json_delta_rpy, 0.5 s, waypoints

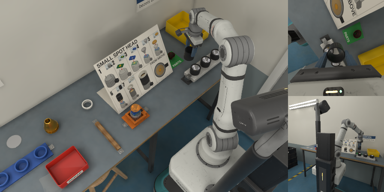R 494 -253 175, 1 -1 -100, 94 -33 1, 56. Base. Camera -60 553 1120, 43 -37 -83, -65 -76 1

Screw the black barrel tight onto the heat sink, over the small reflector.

{"arm": {"position": {"x": -13.1, "y": 137.9, "z": 1.0}, "rotation": {"roll": 0.5, "pitch": 0.2, "yaw": 38.9}, "grip": 0.42}, "base": {"forward": -0.2, "left": 0.0, "turn_left": 0.0}}
